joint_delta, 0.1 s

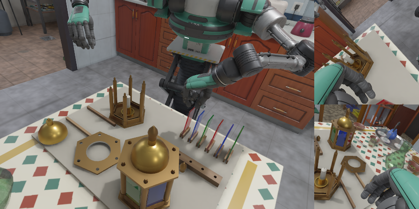R joints 41 100 -33 116 118 -46 -10, 453 -312 245, -2 27 -96, 89 44 10, 30, tips 15 24 124, 21 69 126, 4 69 125, -12 70 122, -28 72 109. L joints 73 46 -63 91 106 -80 -63, 493 130 156, 0 -1 -100, 19 98 -1, 9, tips 15 -35 124, 24 -59 125, 6 -59 125, -10 -40 65, -21 -39 59. Torso joints 228. Base. Camera 1015 194 515, -75 -28 -60, -41 91 10

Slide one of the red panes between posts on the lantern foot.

R500500500500500500500499t500501500i500500500m500500500r500500500 L500500500500500500500493t500494498i499503499m500503498r500499499l500500499 B500500500
